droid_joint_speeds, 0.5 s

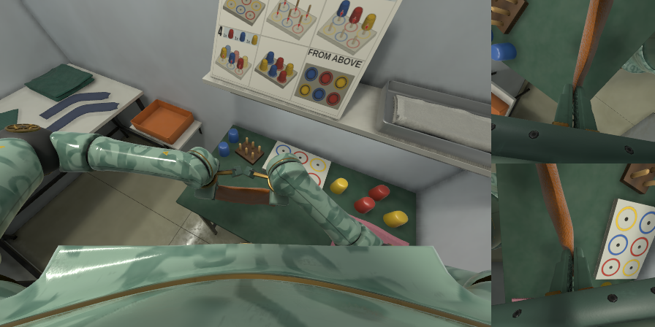R joints 12 14 -45 121 61 -140 18, 322 -94 209, 24 -3 -97, 97 -8 24, 4. L joints 67 33 -104 120 71 -92 28, 340 102 210, 25 -3 -97, -96 10 -25, 4. Torso joints 523. Base. Head 0 58. Camera 90 0 747, 53 0 -85, 0 -100 0

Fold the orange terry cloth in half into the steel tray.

[0.00, 0.00, 0.00, 0.00, 0.00, 0.00, 0.00, 0.98, 0.00, 0.00, 0.00, 0.00, 0.00, 0.00, 0.00, 0.98, 0.000, 0.000, 0.000, 0.000, 0.00, 0.00]
